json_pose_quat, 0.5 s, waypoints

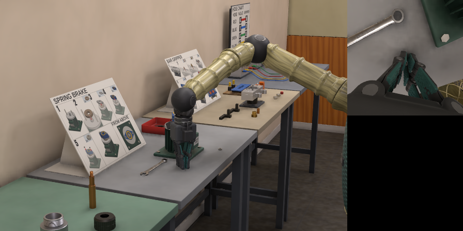R 746 10 18, 1 0 -100, -83 -56 0, 6. Camera 414 1890 680, 18 -95 -25, -98 -19 0
{"arm": {"position": [0.746, 0.010, 0.018], "rotation": [0.002, -0.883, 0.470, -0.002], "gripper": 0.006}}

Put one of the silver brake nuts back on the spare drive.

{"arm": {"position": [0.748, -0.008, 0.168], "rotation": [0.002, -0.971, 0.241, -0.005], "gripper": 0.000}}
